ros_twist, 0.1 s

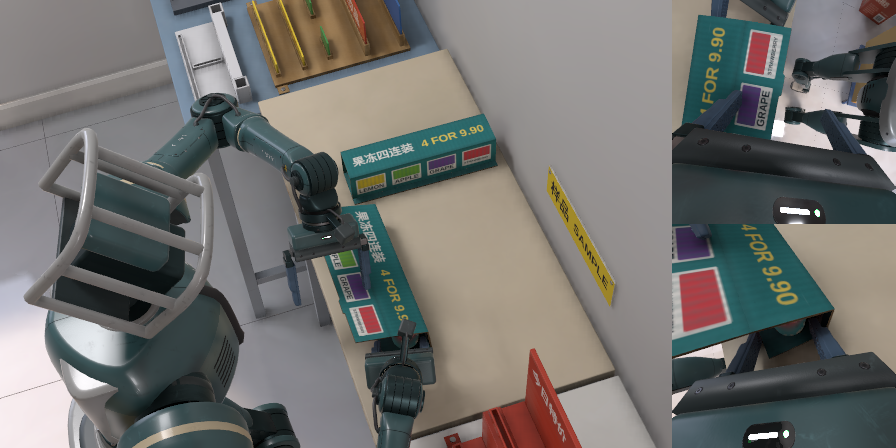R 412 14 17, 22 75 -62, 97 -26 3, 67. L 326 104 112, -10 -48 -87, -99 1 11, 110. Base. Camera 195 -874 1594, 10 60 -80, 95 -29 -10

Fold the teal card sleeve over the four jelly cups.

right_twist: {linear: {x: 0.000, y: 0.000, z: 0.000}, angular: {x: 0.00, y: 0.00, z: 0.00}}
right_gripper: {position: 0.067}
left_twist: {linear: {x: 0.000, y: -0.001, z: -0.060}, angular: {x: 0.01, y: -0.08, z: 0.01}}
left_gripper: {position: 0.110}
cmd_vel: {linear: {x: 0.000, y: 0.000}, angular: {z: 0.00}}
